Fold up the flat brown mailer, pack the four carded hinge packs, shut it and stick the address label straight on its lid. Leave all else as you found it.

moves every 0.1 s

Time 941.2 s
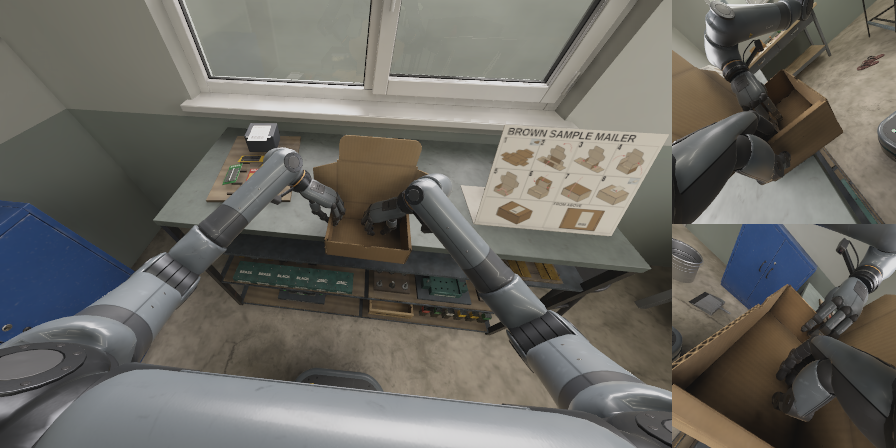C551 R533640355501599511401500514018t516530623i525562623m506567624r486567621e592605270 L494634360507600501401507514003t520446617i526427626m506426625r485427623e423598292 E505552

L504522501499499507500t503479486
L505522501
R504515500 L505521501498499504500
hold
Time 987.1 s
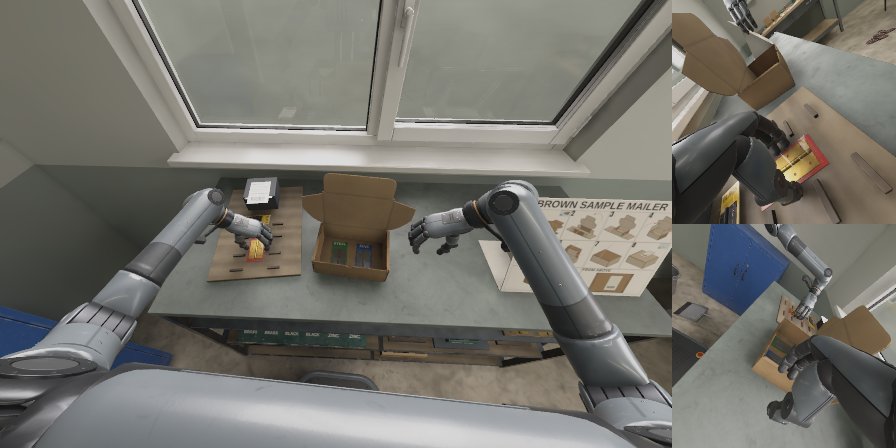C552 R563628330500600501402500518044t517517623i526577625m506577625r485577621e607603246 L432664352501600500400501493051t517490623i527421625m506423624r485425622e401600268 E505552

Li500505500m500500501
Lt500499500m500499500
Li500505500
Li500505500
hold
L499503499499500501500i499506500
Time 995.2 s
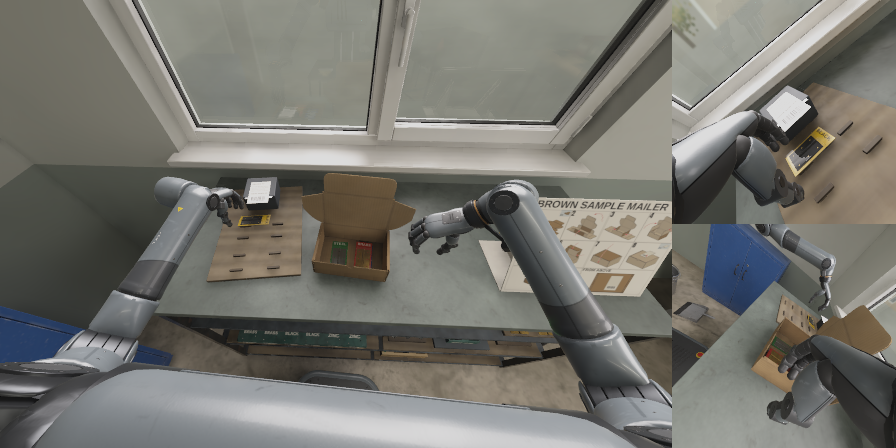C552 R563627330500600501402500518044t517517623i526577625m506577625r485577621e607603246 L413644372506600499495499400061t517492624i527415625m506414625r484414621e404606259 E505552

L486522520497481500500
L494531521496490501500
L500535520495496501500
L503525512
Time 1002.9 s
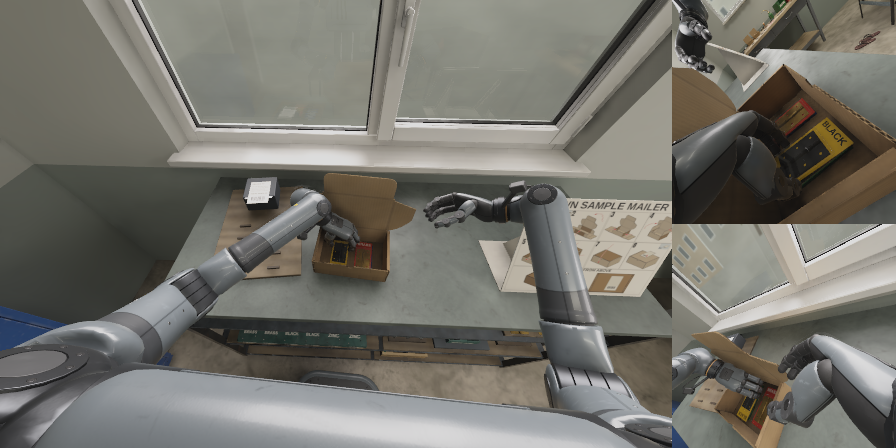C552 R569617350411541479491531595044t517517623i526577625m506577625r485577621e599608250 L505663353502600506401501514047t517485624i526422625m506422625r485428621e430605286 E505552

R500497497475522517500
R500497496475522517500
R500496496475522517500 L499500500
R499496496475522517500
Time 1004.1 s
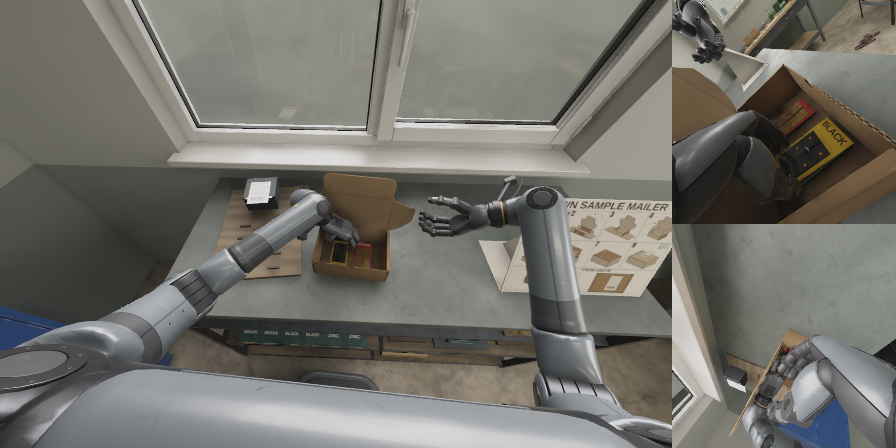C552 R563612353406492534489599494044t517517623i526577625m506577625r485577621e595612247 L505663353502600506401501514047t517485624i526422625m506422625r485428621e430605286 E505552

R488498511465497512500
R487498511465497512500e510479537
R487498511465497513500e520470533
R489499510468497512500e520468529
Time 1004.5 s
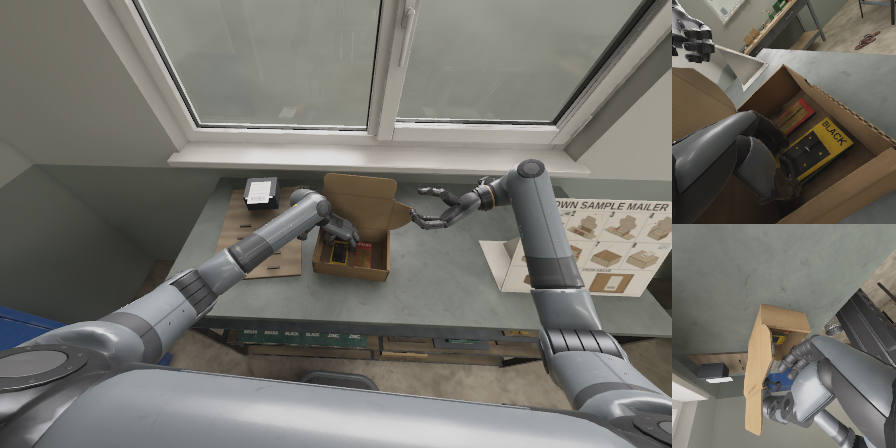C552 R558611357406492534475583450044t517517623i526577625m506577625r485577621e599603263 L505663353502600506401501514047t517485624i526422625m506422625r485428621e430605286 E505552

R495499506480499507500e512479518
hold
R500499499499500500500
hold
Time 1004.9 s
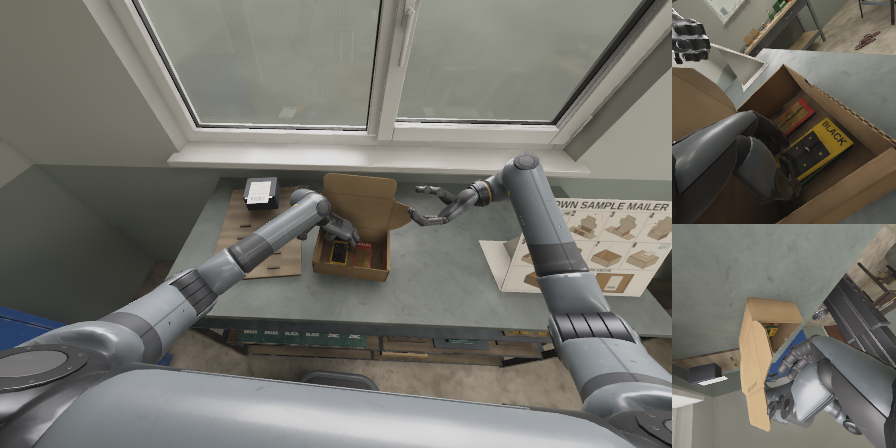C552 R556611358406493534471571435044t517517623i526577625m506577625r485577621e602597268 L505663353502600506401501514047t517485624i526422625m506422625r485428621e430605286 E505552

R500500500 Lt501482497i499511498m500506498
Lt500494500i500504500m500502500
Lt500501500i500499500m500499500
Lt500501500i500499500m500499500r500498500
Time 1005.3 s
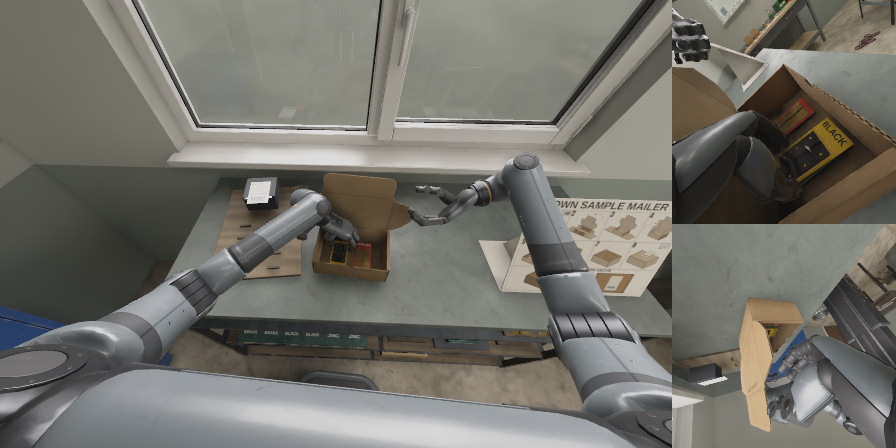C552 R556611358406493534471571436044t517517623i526577625m506577625r485577621e602597267 L505663353502600506401501514050t517487624i526421625m506421625r485428621e430605286 E505552

Lt500501500i500498500m500498500r500497500
Lt500502500i500498500m500497500r500496500
Lt500506500i501494500m500495500r499493500
Lt500510500i501490500m500490500r499486500
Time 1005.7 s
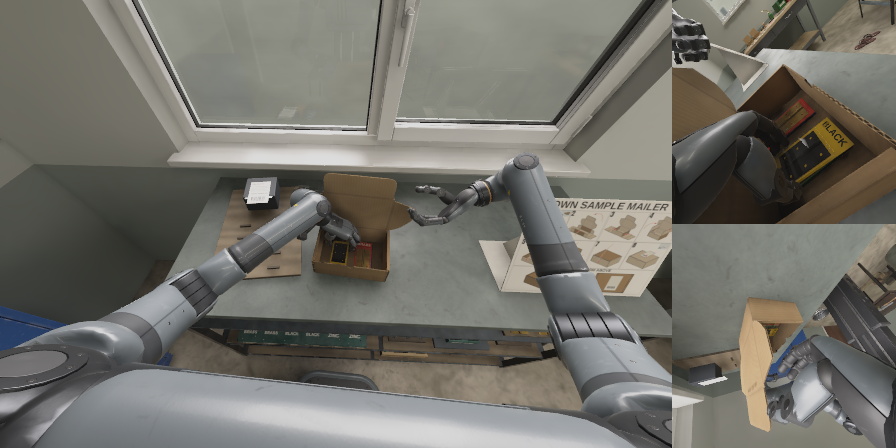C552 R556611358406493534471571436044t517517623i526577625m506577625r485577621e602597268 L505663353502600506401501514057t516491624i527417625m506417625r485422621e430605286 E505552

Lt500508500m500492500r499486500
hold
R498500500
R487501504 L500500498501500500500
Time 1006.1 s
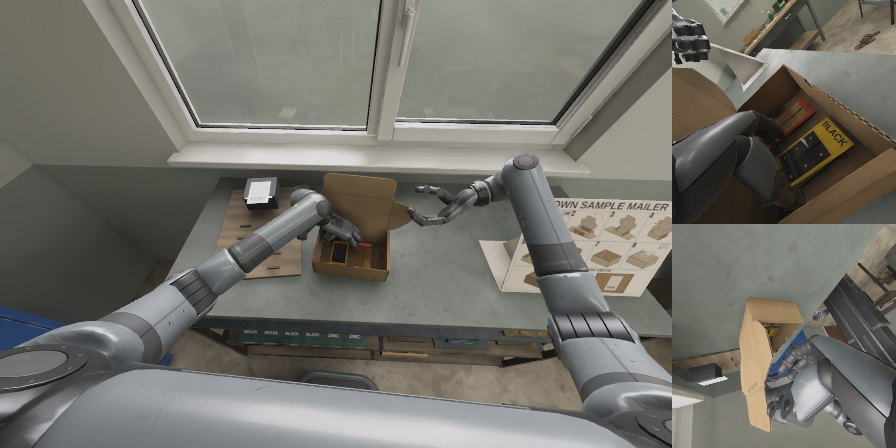C552 R555611358406493534471571436044t517517623i526577625m506577625r485577621e602597268 L505663353501600507401501514071t516497624i527410625m506410625r484410621e430605286 E505552

R476502509 L499500494503500500500
R470501510499500500500 L497502487507500499500t501499500
R469500507 L496504481511500498500
R468499504502500500500 L497505477512500498500
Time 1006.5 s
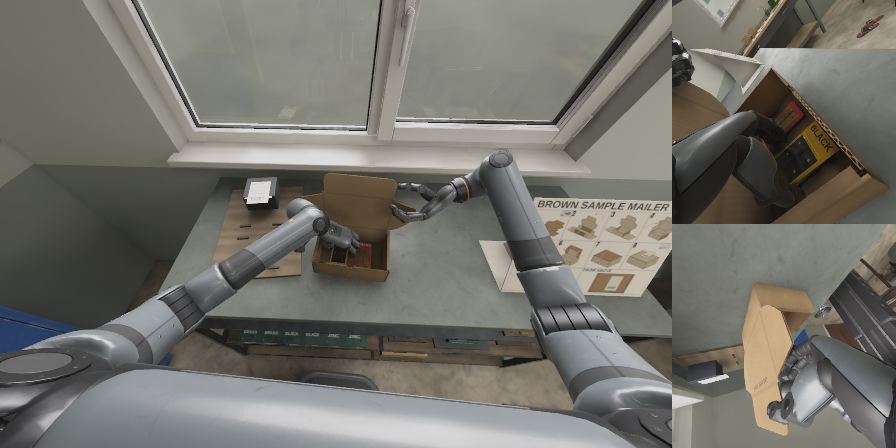C552 R543611362406493534471570435044t517517623i526577625m506577625r485577621e598598271 L504664348503598519401500513070t517497624i527410625m506410625r484410621e425608279 E505552

R471500503506500498500 L498505478511500498500
R477500501515500495500 L500509486507501499500
R485501498523501491500 L500513495
R493501495528503489500 L500513499
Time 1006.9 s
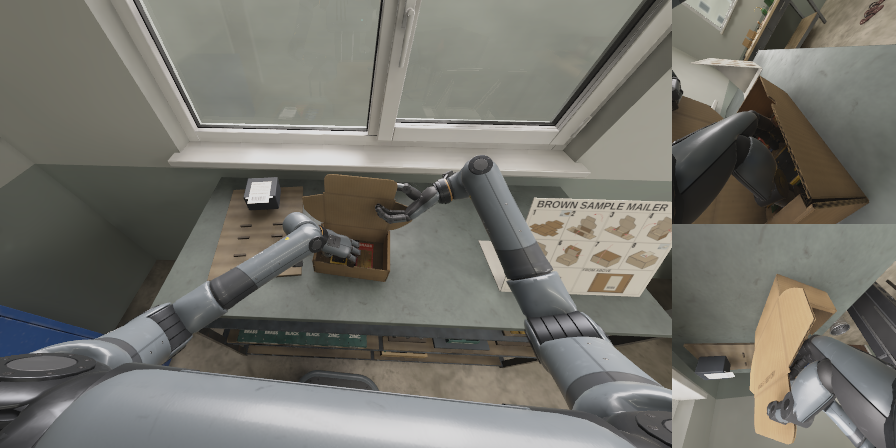C552 R534611362406493533478587456044t517517623i526577625m506577625r485577621e596602269 L505665344506596528401502514069t517496624i527411625m506411625r484410621e421611272 E505552

R499501495529504489500 L499512499499500502500m500499500
R502501494529506489500
R502502494528508489500t498500500
R502503494528510488500
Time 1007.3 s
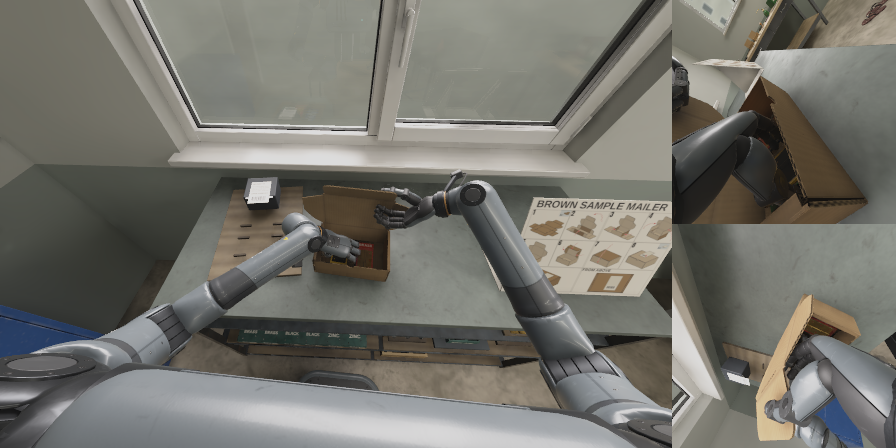C552 R534612359407493537489599492045t520516624i526578625m506577625r485577621e599607255 L505665344507596528401503513069t517496624i527411624m506410625r484410621e420611271 E505552

R503503495529512486500t495500500i500498500
R504504496529512486500
R504506496528512486500t494501500 Li500498501m500499500
R504511497526512486500
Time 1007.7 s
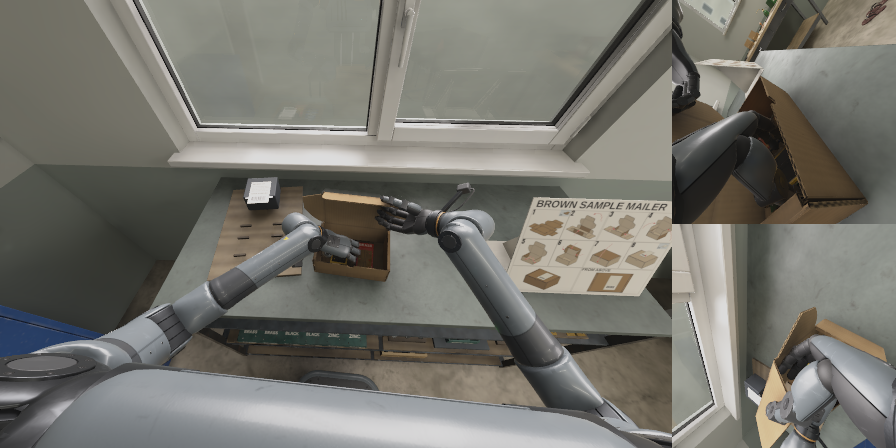C552 R535613356413493549513592537044t517515624i526574625m506577625r485577621e598611240 L504665344507596528401503513069t517496624i527411625m506410625r484410621e420611272 E505552

R503517498522512487500t495502499
R501524500508509495500i500505500 L499512499
R500530503494507505500t497502499i501507500 Lm500501500
R499532507483505513500i501507500
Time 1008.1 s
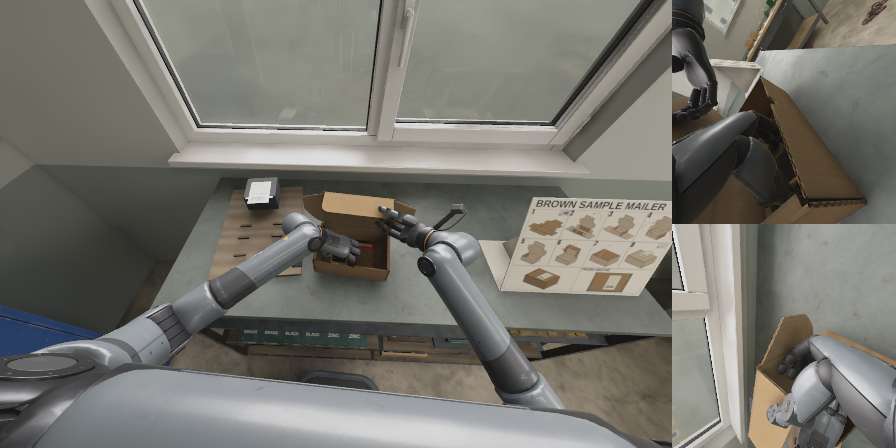C552 R535622356419491559520589541047t515512623i526575624m506577625r485577621e590616231 L504665345507596528401504513069t517496624i527411625m506410625r484410621e420611272 E505552

R498530509477503517500t499506500i501506501
R497525510475502519500t500505500i500502501r500498500 Li500497499
R497521508476502518500t502508500i500498500m500499500r501494500 Li500496499
R498515506484501511500t503513499i500495499m500497499
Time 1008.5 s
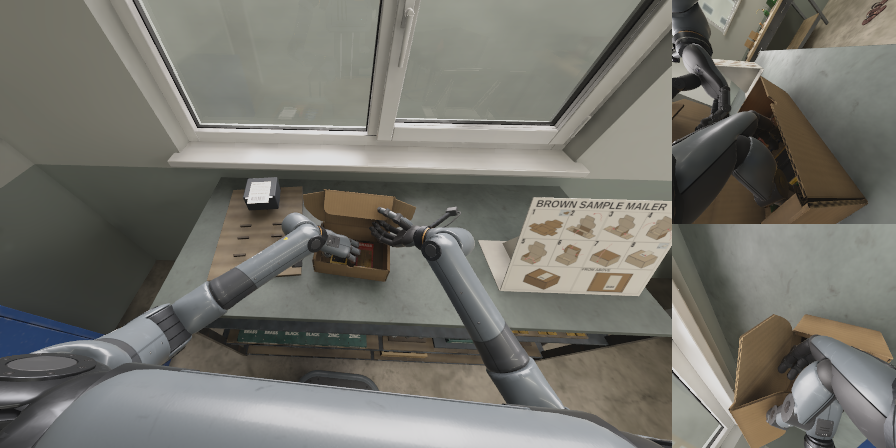C552 R534630359424491564497599510049t515511624i526576625m506577625r485574621e587617236 L504665344507596528401503513069t517496624i527411624m506410625r484410621e420611271 E505552

R500507503494500503500t503518498i499493499m500496499
R503498498506498494500
R506491494515497487500t501501500i500504501m500502501r500505500 Lt499501500
R508485493518497484500t501496501
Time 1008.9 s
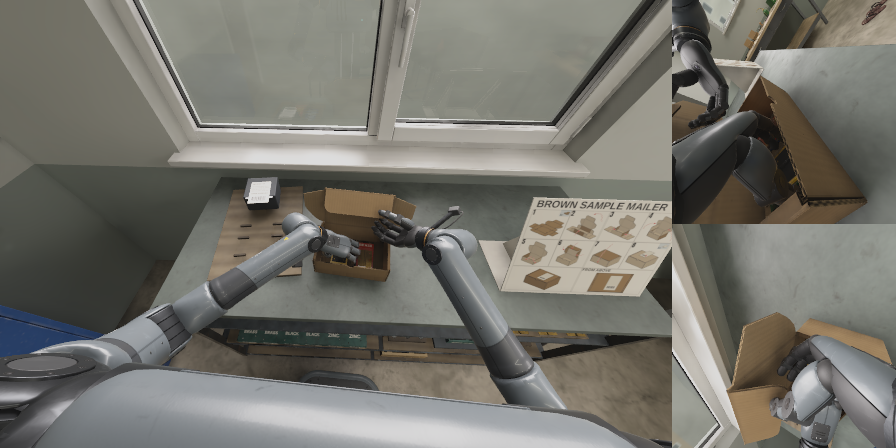C552 R536627357421492561508597524037t516520623i526573624m506575624r485574621e588617234 L504665344507596528401503513070t517496624i528410624m506410625r484410621e420611271 E505552

R511482494517497485500t501493501
R514479494513496490500
R519479494507496495500t502499500r500501500e523487493
R528482494495496503500t501500500 Lt501500500i500497501
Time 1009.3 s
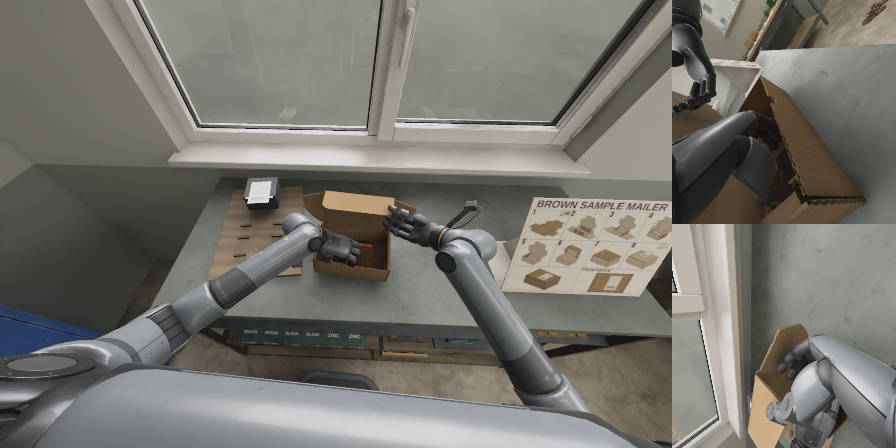C552 R541618354417493556519590540045t517515624i526576625m506577625r485577621e595614229 L505665344507596528401503513070t516497624i528410624m506410625r484410621e420611271 E505552

R534488494487495508500t500501500
R532494496493494502500
R528500499504494492500t499502500
R526505500513495485500
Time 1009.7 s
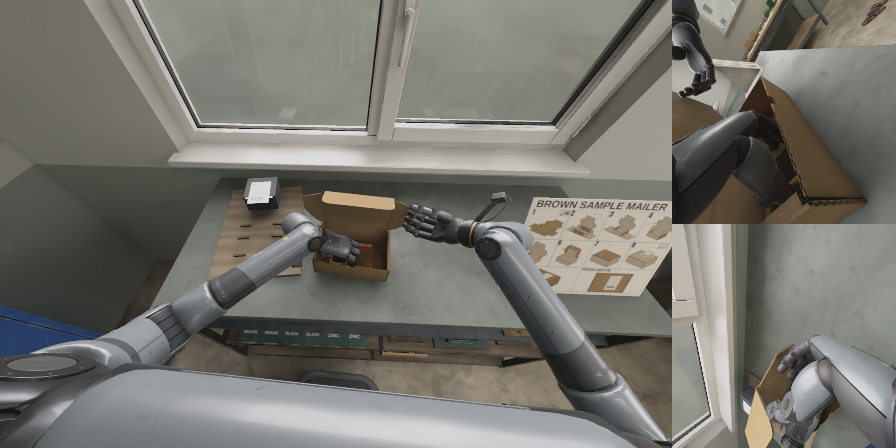C552 R555615352413498549519591538044t517516624i526576625m506577625r485577621e605606229 L504665344507596527401504513070t517497624i527411625m506410625r484410621e420611271 E505552

R524508501517496481500
R524508501519496480500
R524508501520495480500
R524508501520495480500 Li500496499
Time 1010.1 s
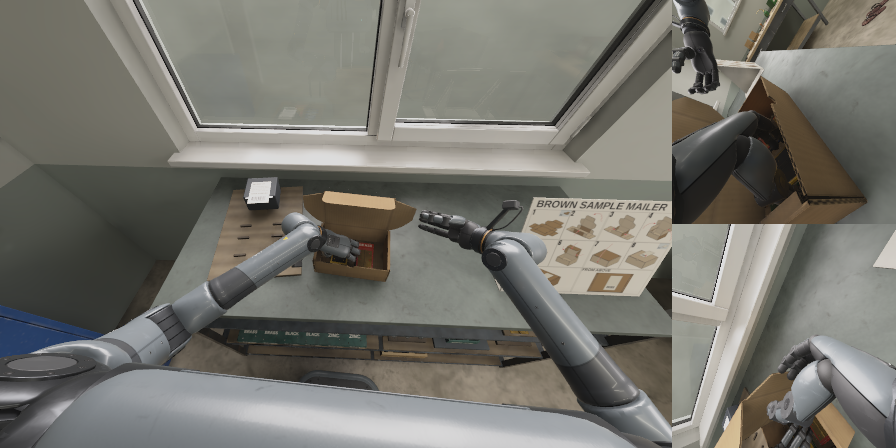C552 R565619351411510544539567563044t517517624i526576625m506577625r485577621e608603224 L504665344507596527401504513070t517497624i527411625m506410625r484410621e420611271 E505552

R522508502519496480500
R518509507518497479500
R513511513516498477500
R506513523513499476500
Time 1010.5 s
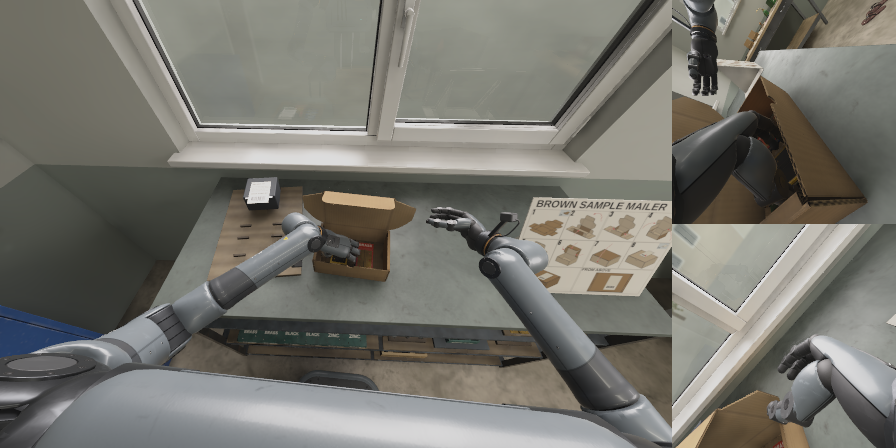C552 R572623355415528545552533579044t517517624i526576625m506577625r485577621e609602223 L504665344507596528401503513070t517497624i527410624m506410625r484410621e420611271 E505552

R499515531511501475500 Lt499500500
R494515537510503474500
R491515536508503476500
R493510524505502485500
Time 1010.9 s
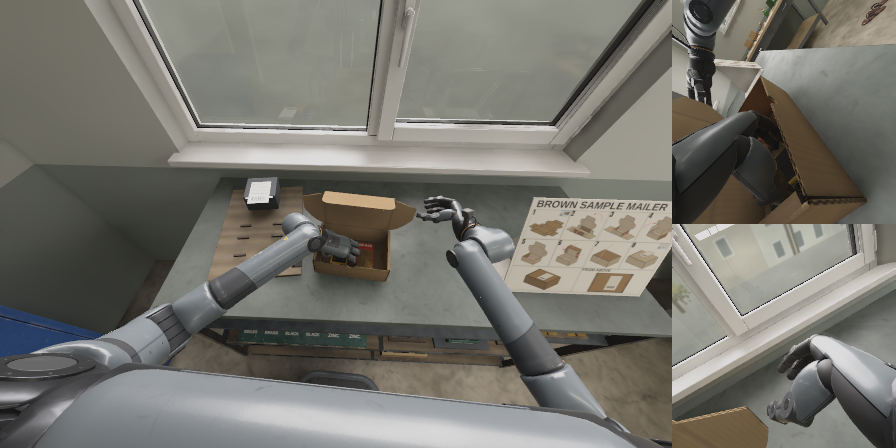C552 R570630369430549552560501580043t517517624i526576625m506577625r485577621e598612233 L504665344507596527401503513070t516497624i528410624m506410625r484410621e420611271 E505552

R497505510
Lt501500500
Li500497501
hold
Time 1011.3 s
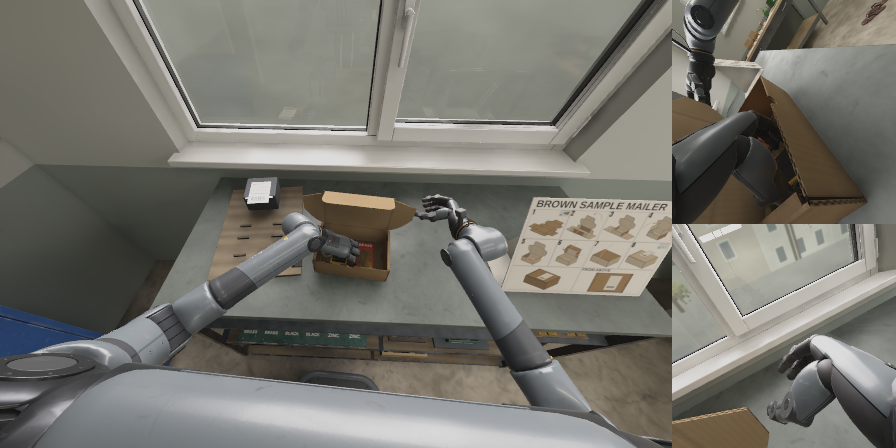C552 R569630370431549553561499579043t517517624i526576625m506577625r485577621e594614235 L504665344507596528401503513070t517497624i527410624m506410625r484410621e420611271 E505552

hold
hold
R501502503
hold
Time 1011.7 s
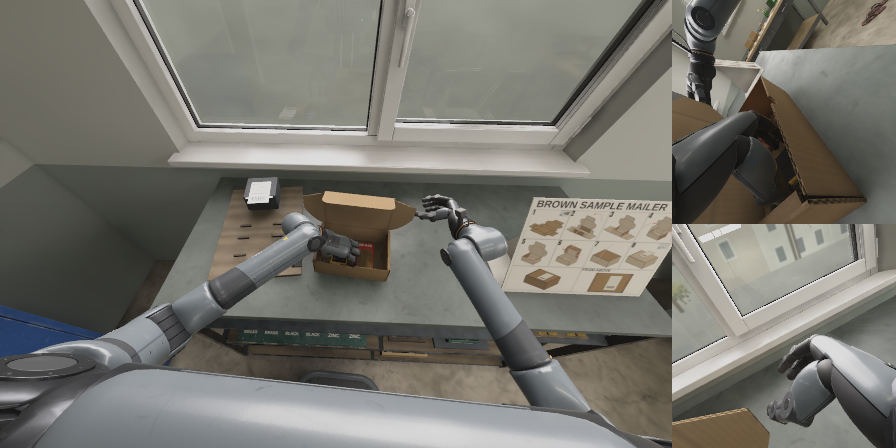C552 R569630370431549553561499579043t517517624i526576625m506577625r485577621e595614235 L504665344507596527401504513070t517497624i527410625m506410625r484410621e420611271 E505552

hold
R501501501
hold
Re495503500
Re485508500 Li500496499
Re476512500
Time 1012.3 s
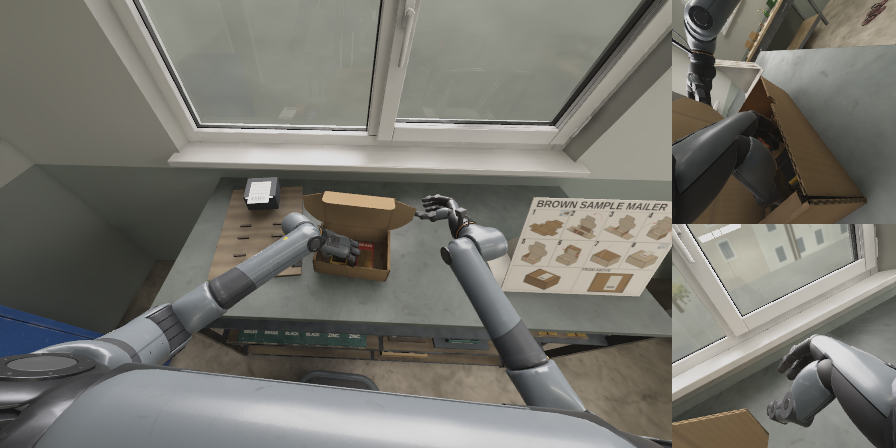C552 R570630370431549553561499579043t517517624i526576625m506577625r485577621e592615235 L504665344507596527401504513070t517497624i527411625m506410625r484410621e420611271 E505552

Re471513501 Li500495499
Re469512503
Re472509503
hold
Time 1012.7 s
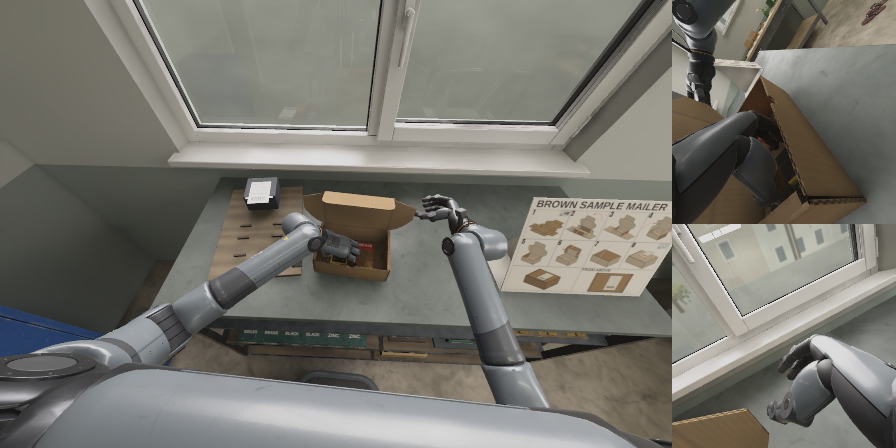C552 R570630370431549553561499579043t517517624i526576625m506577625r485577621e580620236 L504665344507596528401503513070t517496624i528410624m506410625r484410621e420611271 E505552

Lt499500500
hold
hold
hold
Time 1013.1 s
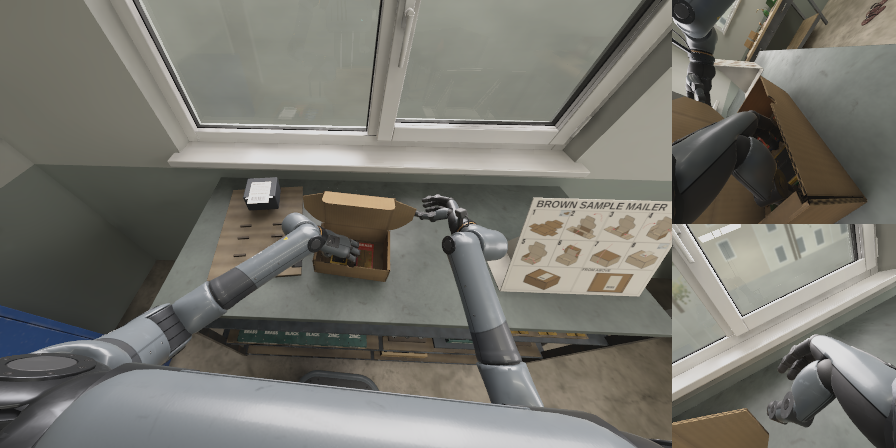C552 R570630370431549553561499579043t517517624i526576625m506577625r485577621e579620236 L504665344507596528401503513070t516496624i528410624m506410625r484410621e420611271 E505552

R493501496 Li500496501
R487500490499501499500 Lt501500500
R486501483
R487501479500500500500
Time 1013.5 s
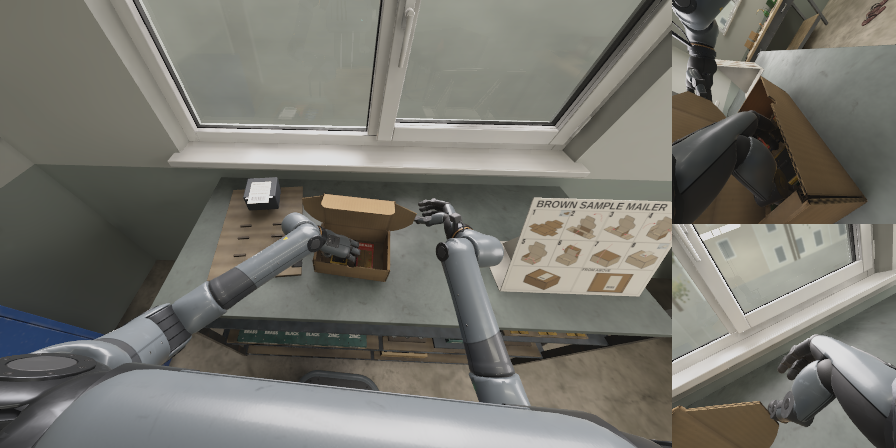C552 R566630366432550554562499579042t516518624i526576625m506577625r485577621e575622232 L504665344507596527401504513070t517496624i527410625m506410625r484410621e420611271 E505552

R486503477t501498500e494500475
R484503479e495500477
R481504483500496500500t501496500e500499482 Li501495499
R479505489500492500500t501496500
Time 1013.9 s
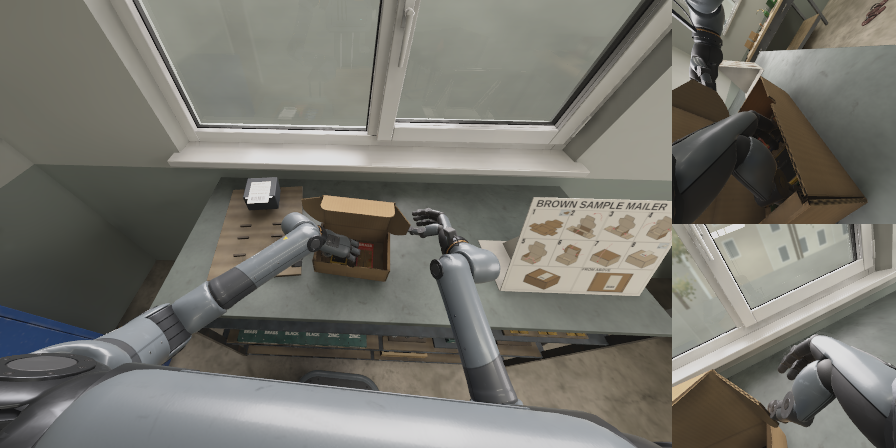C552 R559631356431550552560499580042t516518623i526576625m506577625r485577621e573621222 L504665344507596527401504513069t517496624i527411625m506410625r484410621e420611272 E505552

R480505496500485501500t501496500
R481504501500479501500
R481502505499477500500 Lt500501500
R479502506499476500500t500496501
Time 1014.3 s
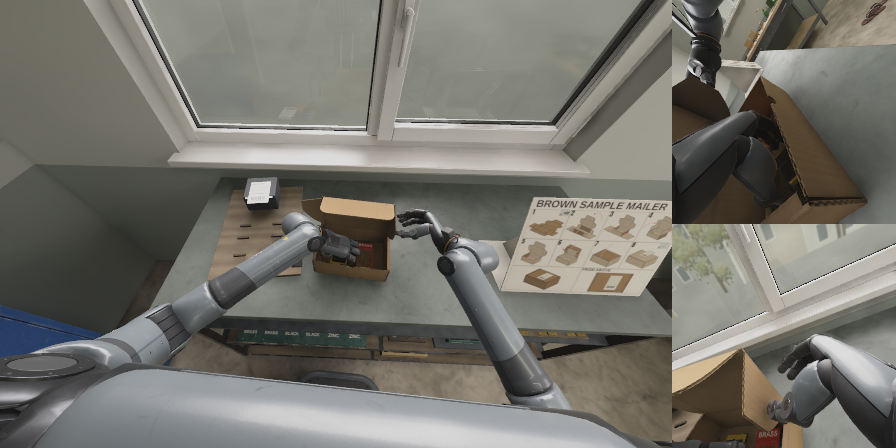C552 R548632355418550528532499595043t517517623i526576625m506577625r485577621e590616227 L504665344507596527401503513069t517496624i527411625m506410625r484410621e420611271 E505552

R476501508500476501500
R475501510500478502500t500496501
R474500510500483502500t501498500
R475501508499488503500
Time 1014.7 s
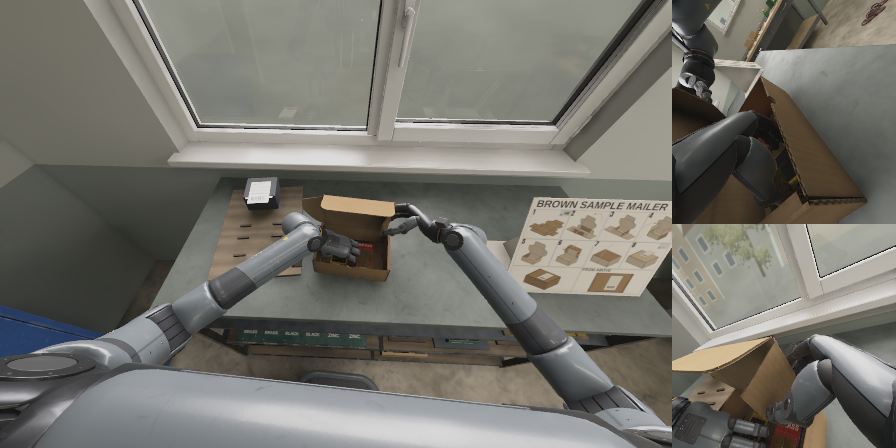C552 R537632357413548504504499600047t517513624i526576625m506577625r485577621e603607242 L504665344507596527401503513070t517497624i527410625m506410625r484410621e420611271 E505552

R483501505499494502500t501501500
Rt501502500
R499500501500500500500
Rt501503500
Rt500500499m500497500r500497500 L500511499
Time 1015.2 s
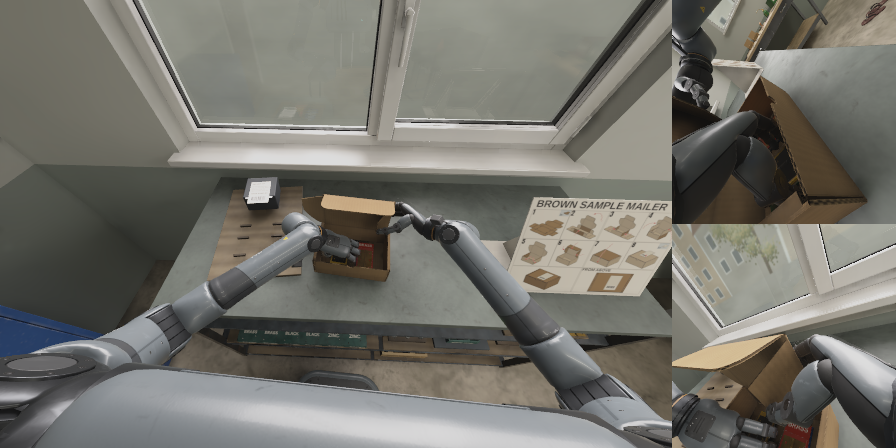C552 R534632357412547500500499600047t517514624i526577625m506577625r485577621e602607246 L504665344507596527401503513070t517497624i527410625m506410625r484410621e420611271 E505552

R500501503m500494500r500495500 L500507499
R500501504t500502500i500499500m500499500r501494500 L500503498
R500500504t501511499i500495499m500499499 L501498498
R500500503t501520498i499491499m500499499 L501491497e502500499
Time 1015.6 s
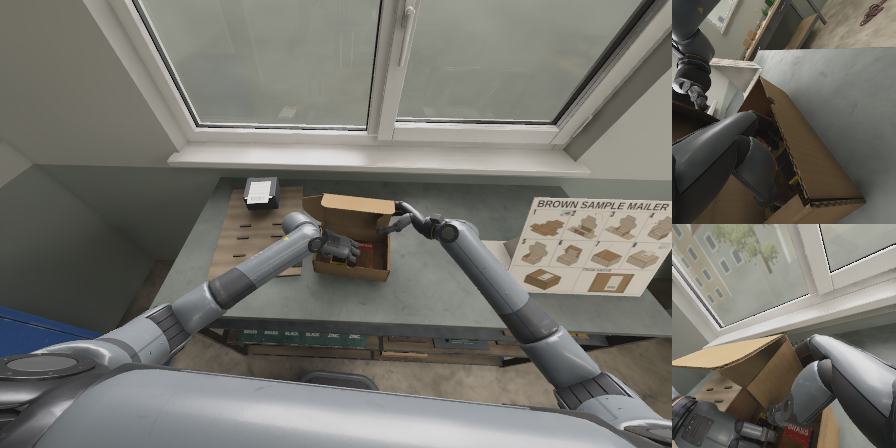C552 R534632358412547500500500600045t517514623i526576625m506575625r485572621e602607246 L504665343505596527401502514072t517497624i528407625m506410625r484410621e420611271 E505552

R500500503t501523496i499488498m500495498r500496499 L500473493i500500501
R500500503t501517497 L498457486i500503500
R499500502t501513497i499486497m500493499r500497499 L494451484i500504500
R499500502i499487497m500494500r500498500 L488453485499499500500
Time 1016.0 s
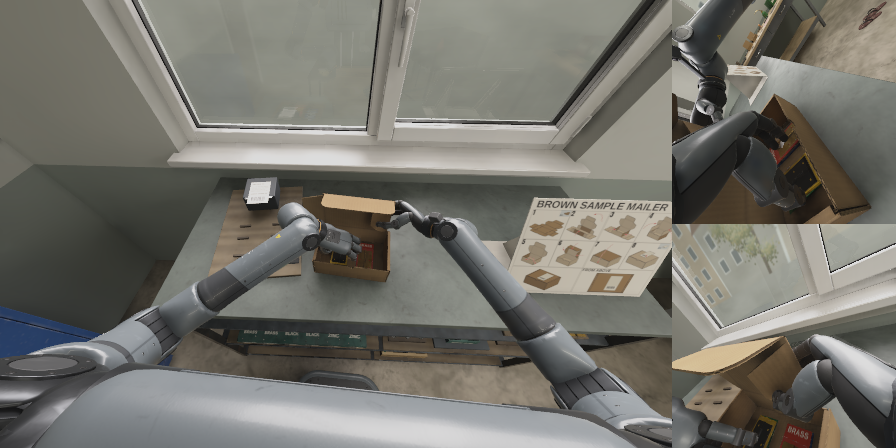C552 R534633359412547500500500600020t517533621i525568624m506570623r485568620e601607248 L503649338504596527401500514071t517497624i528409625m506410625r484410621e416610269 E505552

R500500503t501508498i499488497m500494500 L471465493497496500500
R500500503t501508498m500495500 L454477502495494499500e474490487
R499499503t500505499i500495499m500496500r500499500 L443484507494493499500e473489484
R499499502t499498501i500500501m500499500 L439486510494492499500
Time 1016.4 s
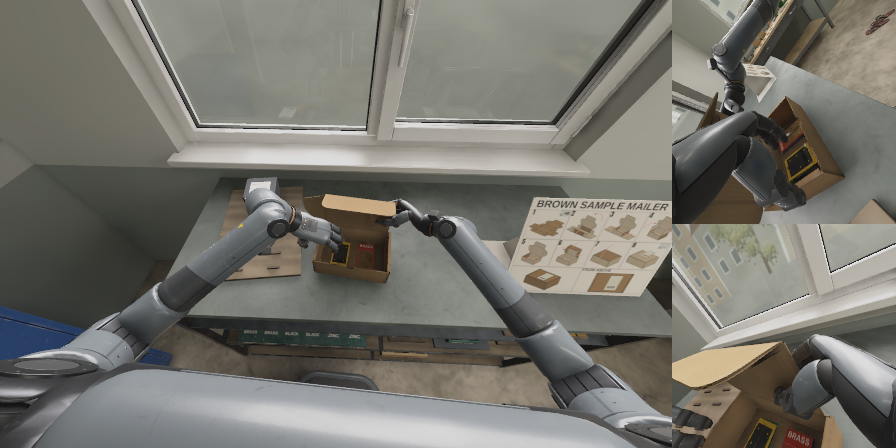C552 R533632360412547500500500600008t518537621i525559622m506563623r486567621e601607249 L486637337503597523400502506070t517497624i528410625m506410625r484409621e405605264 E505552

R499499501t499497502m500500501 L445487513492489498500
Rt499498501i500499500m500500501 L454489517489487498500
Rt500501500m500499500 L467490522486484497500
Rt500503500i500497500m500498500 L478490527484481496500
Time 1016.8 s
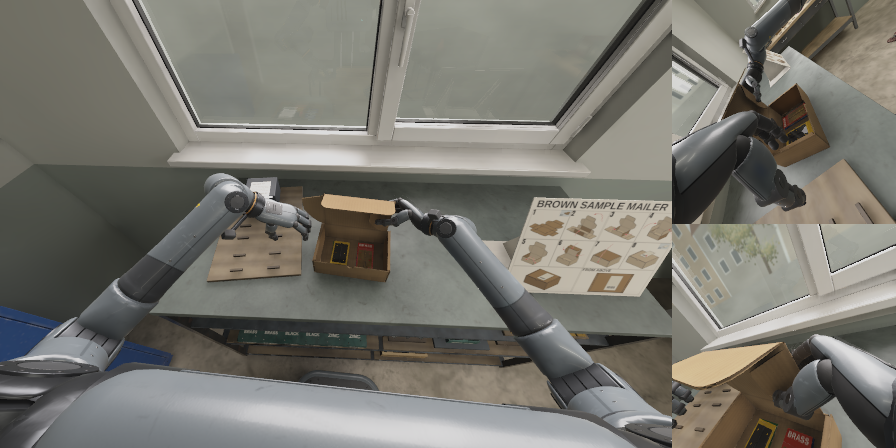C552 R533632361412547500500499600012t516533622i525561623m506562624r486567621e601607249 L466632344504600509401505487070t517497624i528410625m506410625r484409621e399601263 E505552

L484491530483479495500
R500501500t500503499 L488491532482478494500
R500501500t500504499i500496499m500498500 L489491531481478494500
Rt500504499i500495499 L490492531482478494500
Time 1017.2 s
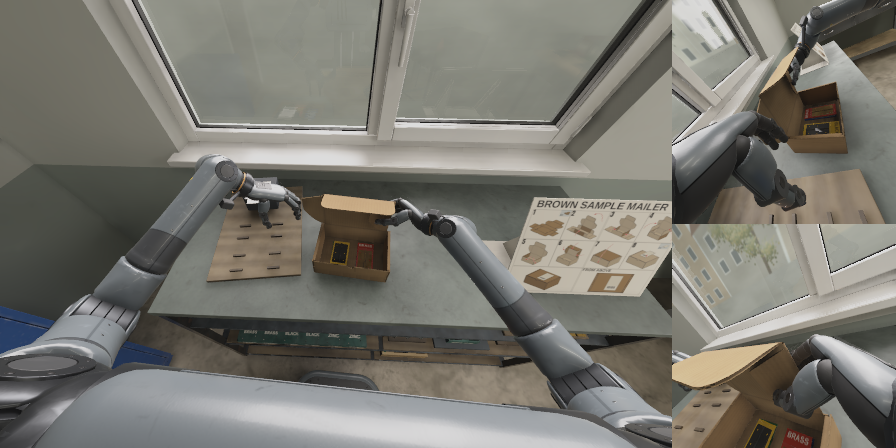C552 R533632361412547500500499600010t517534622i525560624m506561624r486567621e601607249 L460628356514598484411506455070t517497624i528410625m506410625r484409621e403599273 E505552

L492494529484477493500
Rm500499500 L494497527486477491500
Rt499504499i500496499m500498500 L498500524488476489500
Rt499506498i500495498m500498499r500499500 L502502521491475488500
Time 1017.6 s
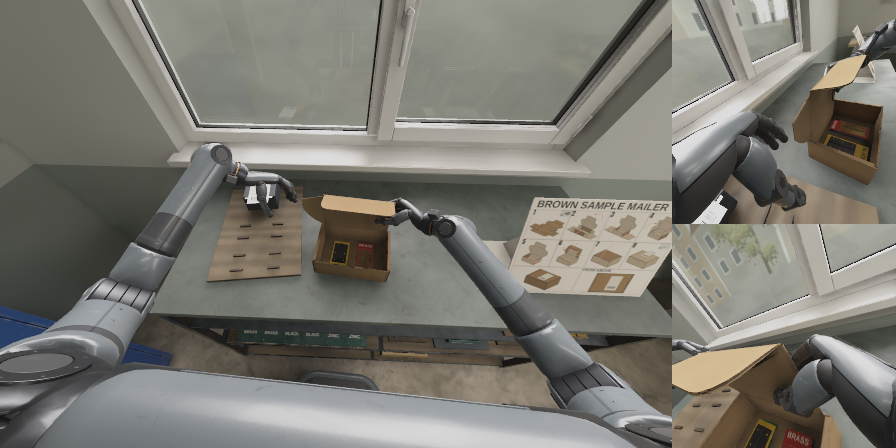C552 R533632361412547500500500600007t517536622i525558624m506559624r486567621e601607249 L459627367535589471432503426070t517497624i528410625m506410625r484409621e407598278 E505552

Rt499504499i500496499 L503504519492475487500
Rt500506498i500495498 L503505518493475486500
Rt500508497i500494498m500498499r500499500 L504505518493475486500
Rt501510497i500493497 L505506517494475487500
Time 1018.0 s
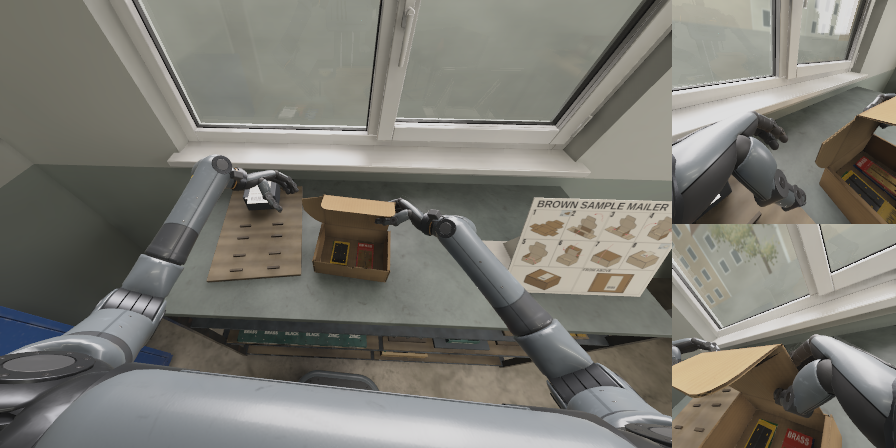C552 R533632361412547500500500600005t516536622i524558624m506559623r486566620e601607249 L461628375562576479465503406070t517497624i528410625m506410625r484409621e411603275 E505552

Rt500508498i500494498 L505505514495475487500
Rr500499500 L506506509497474487500
Rt501510497i500493498m500497499 L507506505499473488500
Rt501512496i499492497r500498500 L508506502501473489500e528526467
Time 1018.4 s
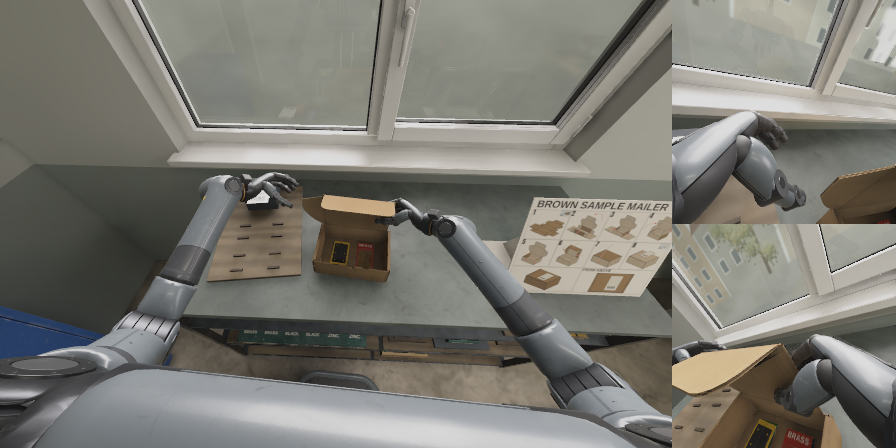C552 R533632361412547500500500600005t516537622i525558624m506558623r486565620e601607249 L463630381578563499498500400070t517497624i528410625m506410625r484409621e417611267 E505552

Rt501513495i499491496m500496498 L509506500502472489500e539527466
Rt501511496i499491497m500496499 L509505499502474490500e545523469
Rt500509497i500492498r500499500 L506502499501484494500
Rt501511497r500499500 L503500500501494498500
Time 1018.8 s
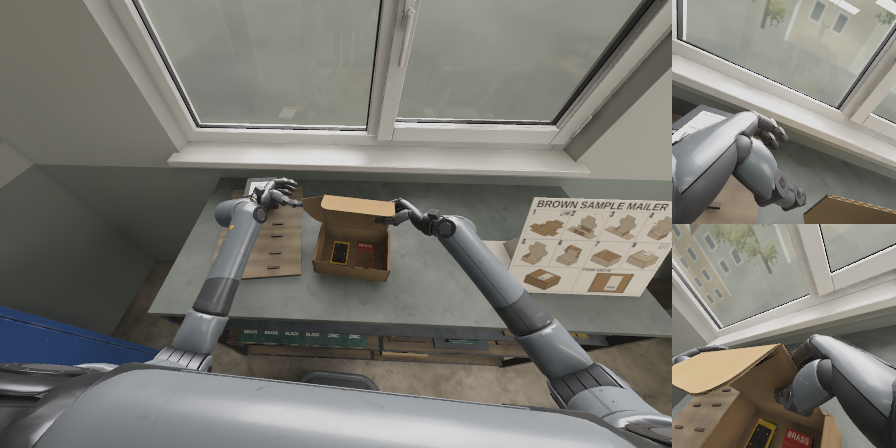C552 R533632361412547500500500600005t516537622i525558624m506558624r486563620e600607249 L466632382580550531537499407070t517497624i528410625m506410625r484409621e432620256 E505552

Rt500509497
Rt501511496i500491497m500496498r500499500
Rt501513495m500496498r500499500
Rt501515495i499490496m500495498
Rt501514495r500499500 L501500500
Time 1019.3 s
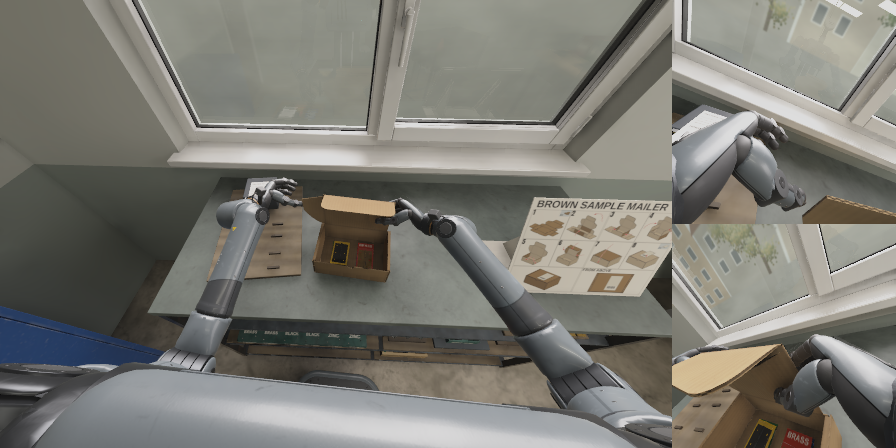C552 R533632361412547500500499600004t516537622i524557624m506558624r486562620e601607249 L466632382580550532538499407070t517497624i528410625m506410625r484409621e433620255 E505552

Rr500499500 L501500500
L501500500
hold
Rt501513496r500499500
hold
R500502500t501512496i500491497 L504500497t500495500i499506500m500506500r500505500e499500497
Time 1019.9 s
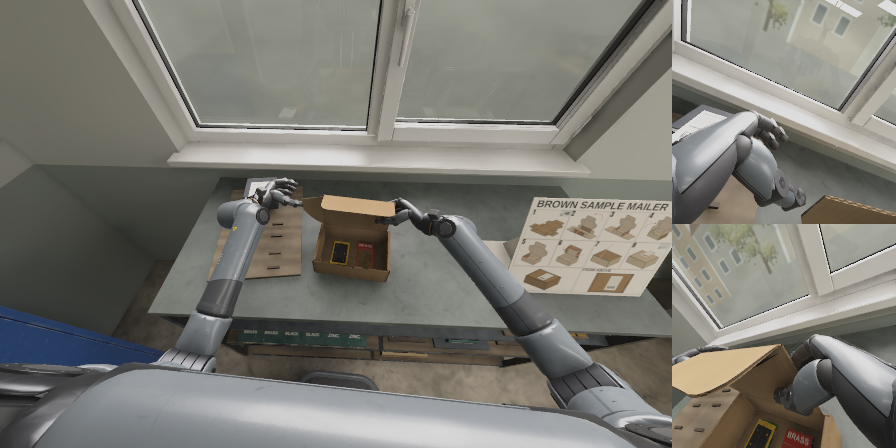C552 R534632361412547500500499600004t516537623i524557624m506557624r486560620e601607249 L466632382580550532538499407070t517497624i528410625m506410625r484409621e433620255 E505552

R500504500r500499500 L510500492t500490500i499511500m500511500r501510500e496501492
R500506500i500492497 L512501485t500489500i499512500m500512500r501511500e497502486
R500508499t500511496 L509502479t500491500i500505500m500505500r500505500e500503480
R500509499 L508502476t500497500i500504500m500503500r500505500e503504476
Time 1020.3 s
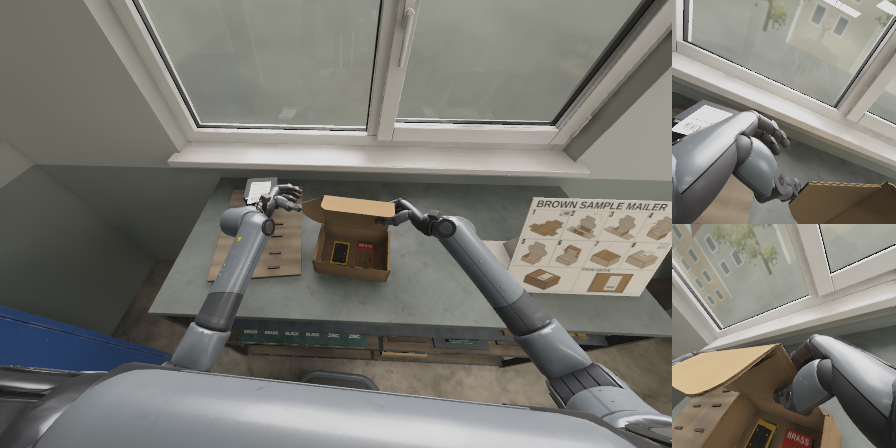C552 R534633361412547501500499600004t517536623i524557624m506557624r486559620e601608250 L470632375580550533538500407045t516483624i526421625m506421625r484420621e433621250 E505552

R500508500r500499500 L509502474t500502500i500501500e501503475
Rt500512496 L513502476500502499500t501499500i500504500m500503500e496501478
Rt500513495 L517503480500504499500t501501500i500501500m500501500e493499485
Rt500514495i500492497r500499500 L518504485499510500500e483496497
